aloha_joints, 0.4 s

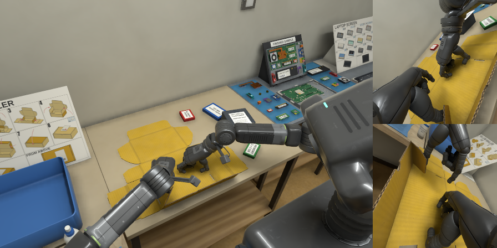R joints 69 30 -78 91 74 -51 -12, 501 -21 783, 2 1 -100, 38 92 2, 34, tips 15 13 109, 15 81 111, 6 44 74, -10 40 66, -21 39 60. L joints 63 48 -72 120 36 -57 45, 477 91 843, 17 -11 -98, -83 51 -20, 51, tips 14 -2 124, 15 -92 125, 6 -43 74, -10 -41 66, -22 -39 60. Torso joints 240. Base. Camera -29 321 1566, 66 -38 -65, -48 -88 2
[1.091, 0.829, -1.259, 2.094, 0.623, -0.989, 0.791, 0.53, 0.014, -0.002, 0.124, 0.015, -0.092, 0.125, 0.006, -0.043, 0.074, -0.010, -0.041, 0.066, -0.022, -0.039, 0.060, 1.198, 0.531, -1.358, 1.585, 1.292, -0.895, -0.209, 0.36, 0.015, 0.013, 0.109, 0.015, 0.081, 0.111, 0.006, 0.044, 0.074, -0.010, 0.040, 0.066, -0.021, 0.039, 0.060, 0.240, 0.000, 0.000, 0.000]

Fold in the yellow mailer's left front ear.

[1.205, 0.898, -1.219, 2.050, 0.859, -0.981, 0.640, 0.45, 0.016, -0.008, 0.118, 0.015, -0.083, 0.114, 0.007, -0.043, 0.074, -0.010, -0.041, 0.066, -0.021, -0.039, 0.060, 1.175, 0.522, -1.369, 1.555, 1.300, -0.878, -0.245, 0.35, 0.013, 0.016, 0.111, 0.015, 0.086, 0.115, 0.006, 0.044, 0.075, -0.010, 0.040, 0.067, -0.021, 0.039, 0.060, 0.240, 0.000, 0.000, 0.000]
